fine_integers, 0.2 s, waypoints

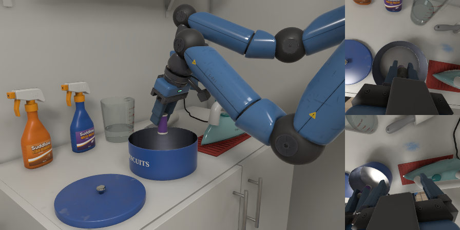R 677 10 1054, 0 0 -100, 0 -100 0, 94. L 627 183 1000, 45 -1 -89, 0 -100 1, 27. Camera 104 740 1217, 63 -73 -26, -76 -65 -1
67653,1002,105365,31414,-8,-13,9400,62700,18290,100033,30488,-24,7289,2735

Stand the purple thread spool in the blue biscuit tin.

67645,1002,105364,31415,-8,-5,9400,62687,18272,99665,30485,-20,7284,1853
